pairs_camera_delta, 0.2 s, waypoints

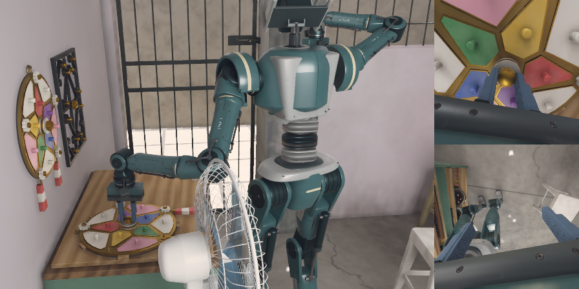R 418 -338 1772, 1 94 34, 89 -17 42, 110. L -295 243 1360, 1 94 34, -100 0 3, 28. Base. Camera 753, -1 -94 -34

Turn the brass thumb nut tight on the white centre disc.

R: position x=+0 y=+0 z=+0 | L: rotation rx=+0.0 ry=+25.3 rz=+8.9 grip=-6 | base forward=+0 left=+0 turn_left=+0.0
